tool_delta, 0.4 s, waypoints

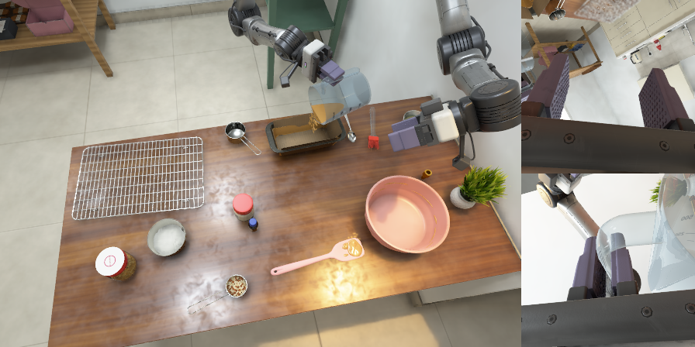R 196 614 599, 65 -2 -76, 6 100 3, 10. L 289 551 368, -81 59 2, -43 -57 -70, 70. Base. Camera 896, -1 89 45, 100 1 0

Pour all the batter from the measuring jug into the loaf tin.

R531496489508500520490 L500500499499501501500 B500500500
